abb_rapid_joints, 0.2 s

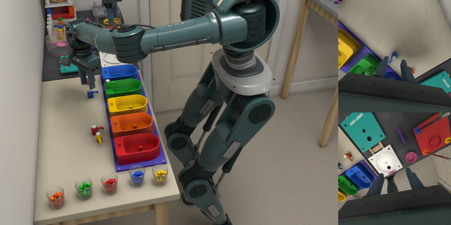R joints 101 80 -103 123 -90 87 -119, 355 -341 169, 0 0 -100, -30 -95 0, 60. L joints 82 -2 -101 64 87 -77 103, 486 -64 62, 0 0 -100, 58 -81 0, 34. Torso joints 409. Base. Camera 456 1056 801, -18 -76 -63, -97 23 0
T_ROB_R: MoveAbsJ [100.8,80.0,-103.0,123.4,-89.9,87.0,-119.5], vmax, fine, tool0;
T_ROB_R: g_MoveTo 59.8;
T_ROB_L: MoveAbsJ [82.1,-1.9,-100.7,64.5,87.3,-77.1,103.0], vmax, fine, tool0;
T_ROB_L: g_MoveTo 34.3;
Set_torso [408.6];
Set_base [0.0,0.0,0.0];

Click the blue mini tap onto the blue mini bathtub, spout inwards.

T_ROB_R: MoveAbsJ [100.7,80.0,-103.1,123.4,-90.0,86.9,-119.5], vmax, fine, tool0;
T_ROB_L: MoveAbsJ [81.6,-1.7,-100.2,64.7,86.5,-77.4,103.2], vmax, fine, tool0;
Set_torso [409.6];
Set_base [0.1,-0.1,0.0];
